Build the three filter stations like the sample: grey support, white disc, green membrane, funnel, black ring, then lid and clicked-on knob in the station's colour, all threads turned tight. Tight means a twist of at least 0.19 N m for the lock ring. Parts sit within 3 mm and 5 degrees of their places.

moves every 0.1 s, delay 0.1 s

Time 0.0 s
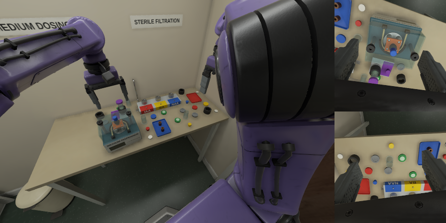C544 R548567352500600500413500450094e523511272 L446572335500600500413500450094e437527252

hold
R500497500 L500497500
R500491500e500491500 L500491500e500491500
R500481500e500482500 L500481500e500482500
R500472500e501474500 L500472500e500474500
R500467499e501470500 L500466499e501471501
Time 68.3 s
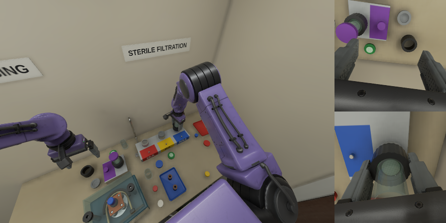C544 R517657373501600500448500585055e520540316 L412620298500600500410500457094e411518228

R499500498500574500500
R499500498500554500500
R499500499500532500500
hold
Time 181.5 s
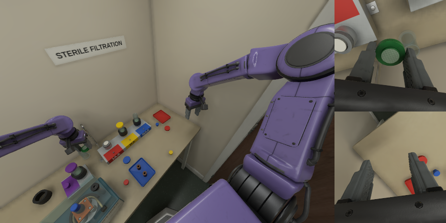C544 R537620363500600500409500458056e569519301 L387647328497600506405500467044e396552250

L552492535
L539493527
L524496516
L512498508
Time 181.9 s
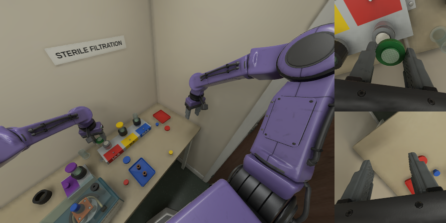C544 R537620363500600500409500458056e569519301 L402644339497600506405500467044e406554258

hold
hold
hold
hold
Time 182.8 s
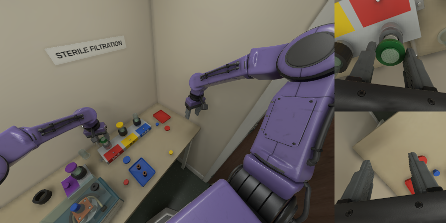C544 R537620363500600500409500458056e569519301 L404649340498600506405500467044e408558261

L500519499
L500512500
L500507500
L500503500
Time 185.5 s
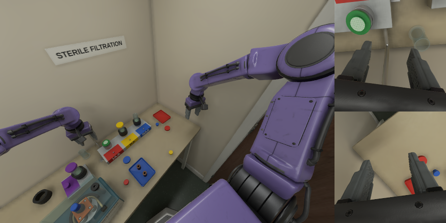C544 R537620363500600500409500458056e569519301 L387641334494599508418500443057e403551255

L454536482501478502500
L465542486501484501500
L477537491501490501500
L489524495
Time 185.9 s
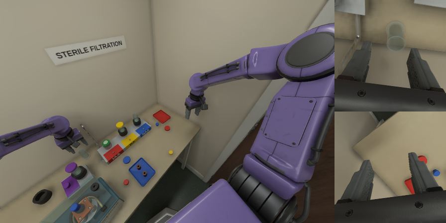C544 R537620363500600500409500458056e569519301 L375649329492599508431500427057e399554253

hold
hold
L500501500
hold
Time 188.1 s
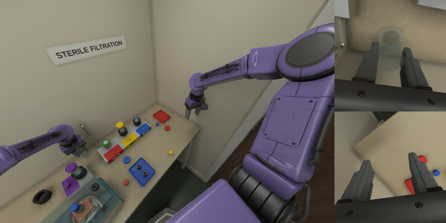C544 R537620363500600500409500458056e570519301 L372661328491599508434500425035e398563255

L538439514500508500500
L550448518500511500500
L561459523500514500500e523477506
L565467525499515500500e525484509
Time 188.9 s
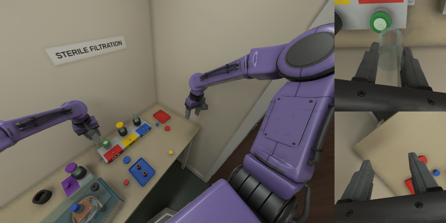C544 R537620363500600500409500458056e569519301 L400634339492599510419500441035e409546256

hold
hold
hold
hold
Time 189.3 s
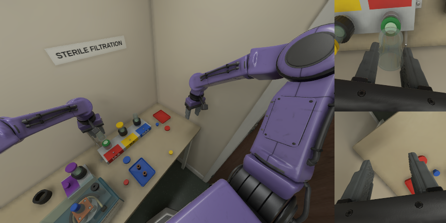C544 R537620363500600500409500458056e569519301 L404633340493599510417500444035e411546257

L500510500
L500521500
L500530500
L500531500
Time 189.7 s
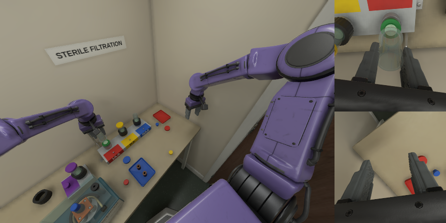C544 R537620363500600500409500458056e569519301 L404636340493599510417500444035e411547258

L500525500
L500517500
L501510500
L500506500
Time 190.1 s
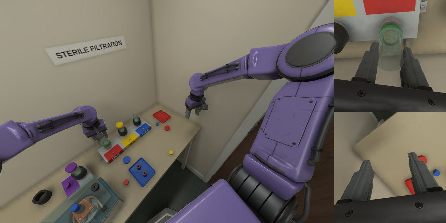C544 R537620363500600500409500458056e569519301 L404644340493599510417500444035e411551260

hold
hold
hold
hold
L501499499500500500513
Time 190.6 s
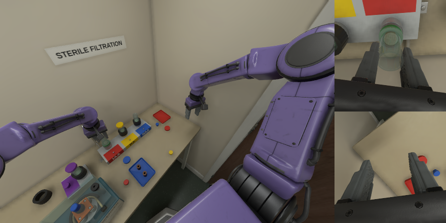C544 R537620363500600500409500458056e569519301 L404645341493599510417500444035e411552260

hold
hold
L500500500
hold
hold
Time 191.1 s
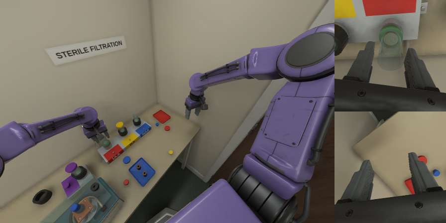C544 R537620363500600500409500458056e569519301 L404645340493599510417500444048e411551260

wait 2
L499482499
L497464497
L489449488500497499500e491470479
L480447476499495499528e486466471
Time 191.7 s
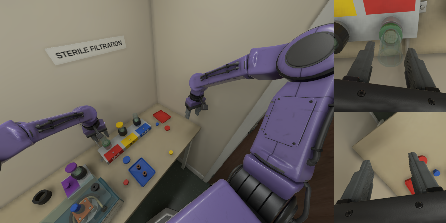C544 R537620363500600500409500458056e569519301 L404641340493599510417500444048e411549259

L467459461498491498500e479467464
L458476450498489498500e475472460
L452496443497487498500e472480460
L450512441497487498500
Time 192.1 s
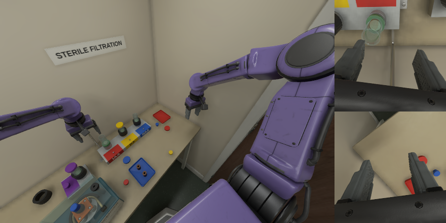C544 R537620363500600500409499458056e569519301 L396627331493599509421500438076e406539250

L450521441497486498500
L450526441497486498500
L451527442497487498500
L451527442498487497500e473506468
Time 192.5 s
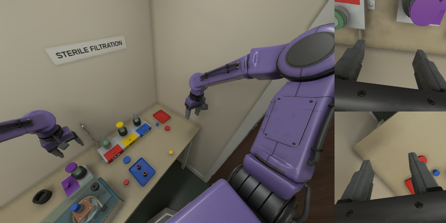C544 R537620363500600500409499458056e569519301 L383630316494600506430500429076e397536238

L451527442498487497500e473508467
L451528441498487497500e474511467
L452529442498487498500e476513469
L453531443498487498500
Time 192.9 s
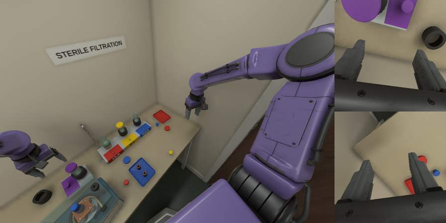C544 R537620363500600500409499458056e569519301 L365640296497600503442501419076e389538228

L458539450498488498500
L464548457498490498500
L474551470499493499500
L484547481
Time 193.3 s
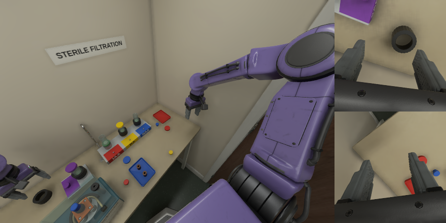C544 R537620363500600500409499458056e569519301 L353649281499600501452500412076e382544221

L492532491
hold
hold
hold
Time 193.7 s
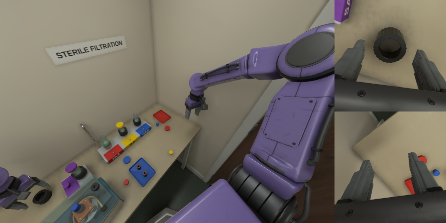C544 R537620363500600500409500458056e570519301 L348663275500600500456500410076e380551222

hold
hold
L499511501
L498521502
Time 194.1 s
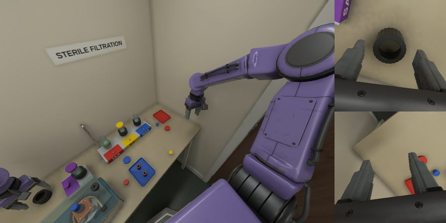C544 R537620363500600500409500458056e569519301 L348663275500600500456500410076e379551222

L499526502
L499523501e496517506
L500515501
L500507500500500500500
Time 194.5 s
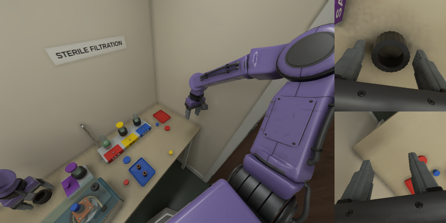C544 R537620363500600500409500458056e569519301 L347671275500600500456500410076e379555225

hold
L500500500500500500469
L500500500
hold
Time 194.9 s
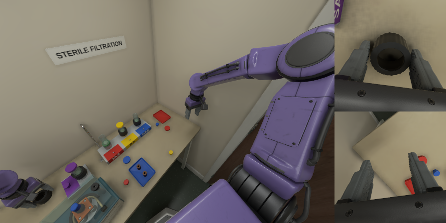C544 R537620363500600500409500458056e569519301 L347672275500600500456500410055e378557225

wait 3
L500488500
L501475501500499500500
L504455505500498500500
L510443511500495500500
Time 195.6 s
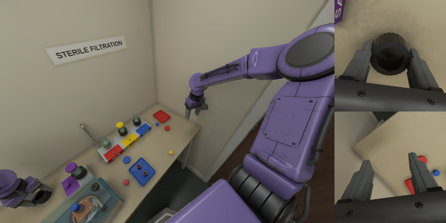C544 R537620363500600500409500458056e569519301 L347669275500600500456500410055e379555224

L521439523500491500500e517463500
L531443534499486500500e522466511
L539448543499483500500
L542451547499481500500
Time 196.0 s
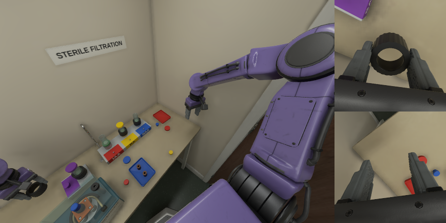C544 R537620363500600500409500458056e569519302 L352652281500600500463500407055e383544224

L543453548500480499500
L544454549500480499500
L545459550500479499500
L547467553500479500500e534490533
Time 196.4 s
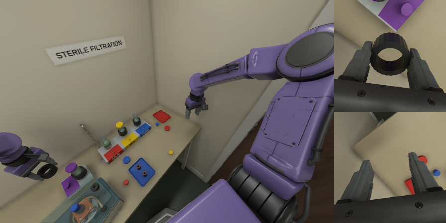C544 R537620363500600500409500458056e569519301 L365637295500600500483500401055e393535231

L550477556500478500500e534498537
L552485558500477500500
L553489559501476500500
L553491560501476500500
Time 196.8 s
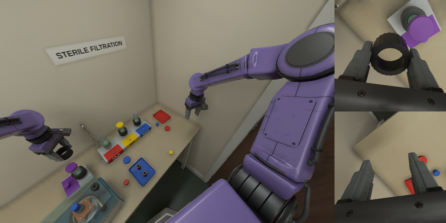C544 R537620363500600500409500458056e569519301 L377629310500600499504499400055e404534243

L553492559501476500500
L552493557501477500500
L544494549501480500500
L534495538501485500500
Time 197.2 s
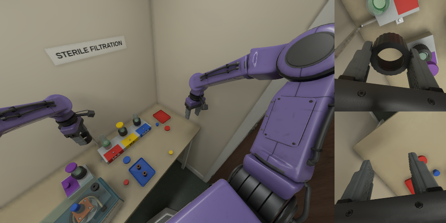C544 R537620363500600500409500458056e569519301 L393626328500600499529499404055e415539256

L521497523
hold
hold
L501500500500499499500
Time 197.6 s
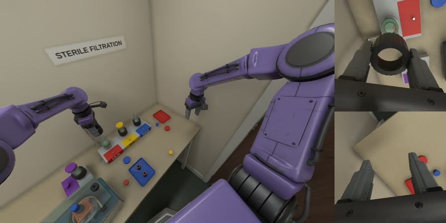C544 R537620363500600500409500458056e569519301 L404624339499600500544500410055e421544261

hold
hold
hold
L499518500
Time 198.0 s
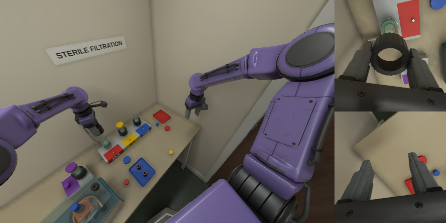C544 R537620363500600500409500458056e569519301 L405624340500600500545500411055e422545262

L498535500
L498549499
L499549500e495523509
L499542500
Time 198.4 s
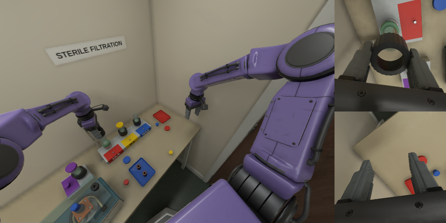C544 R537620363500600500409500458056e569519301 L404632340501600500545499411055e421548264

L500533500
L500528500
L500526499
L500519500
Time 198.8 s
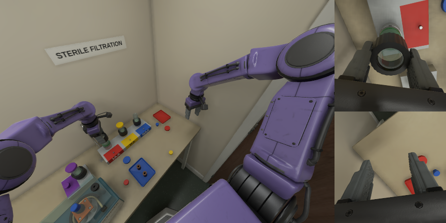C544 R537620363500600500409500458056e569519301 L404644340500600500545499411055e420555266

hold
hold
hold
L500500499
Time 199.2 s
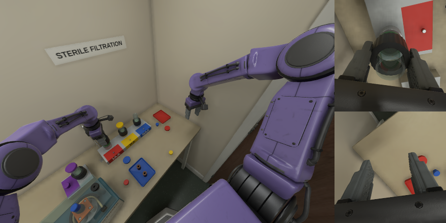C544 R537620363500600500409500458056e569519301 L404649340500600500545500411055e420557266

hold
L500502500500500500504
L500510500
L501519499
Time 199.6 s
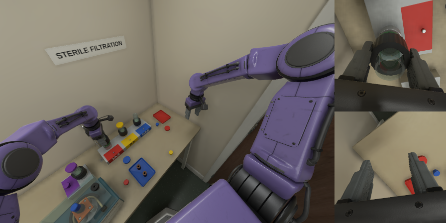C544 R537620363500600500409500458056e569519301 L404649340500600500545500411055e420557266

L501522499
L501519499
L500514500
L500509500
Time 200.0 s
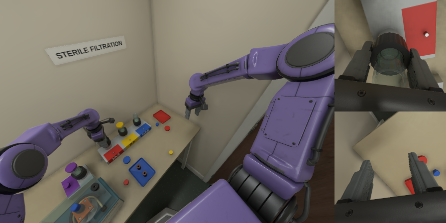C544 R537620363500600500409500458056e569519301 L404655340500600500545500411055e420561267

hold
hold
hold
L500501499500523500500
